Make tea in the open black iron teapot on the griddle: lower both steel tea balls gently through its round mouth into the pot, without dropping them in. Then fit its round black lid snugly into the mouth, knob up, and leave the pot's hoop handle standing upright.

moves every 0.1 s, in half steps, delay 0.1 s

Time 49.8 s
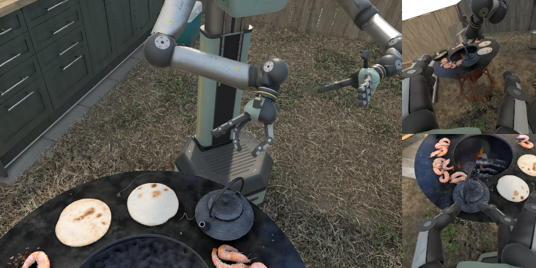C541 R539658421471568433407496537029t500476645i523603629m500522647r477602629e474613468 L617645470417513446454539580126t500576645i523426647m500426647r477426647e673627586

R502458552495476499500t500495500m500504500
R501472534497486499500t500493500m500507500
R501486518500494500500t500491500m500509500
R500494504500498500500
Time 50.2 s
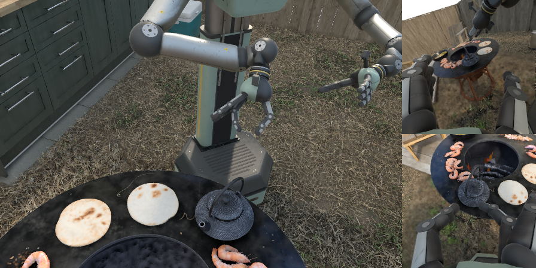C541 R539650430482566427403498523039t500471645i523603629m500527647r477602629e465604468 L616645470417513446454539580126t500576645i523426647m500426647r477426647e673627586

hold
R499498503
hold
hold
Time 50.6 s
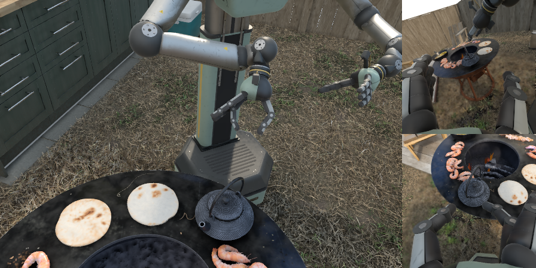C541 R539650430482566427403498522049t500466645i523603629m500533647r477602629e465604468 L616645470417513446454539580126t500576645i523426647m500426647r477426647e673627586

hold
hold
hold
hold
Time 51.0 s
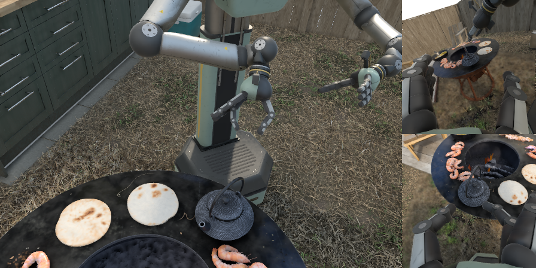C541 R539650430482566427403498522050t500466645i523603629m500533647r477602629e465604468 L616645470417513446454539580126t500576645i523426647m500426647r477426647e673627586

hold
hold
hold
hold
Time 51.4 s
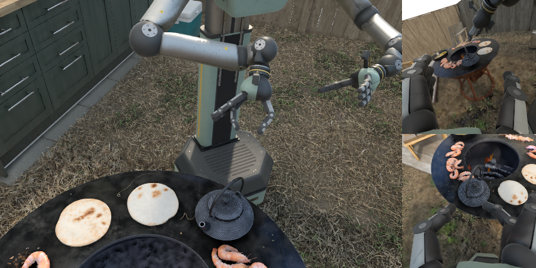C541 R539650430482566427403498522050t500466645i523603629m500533647r477602629e465604468 L616645470417513446454539580126t500576645i523426647m500426647r477426647e673627586

done
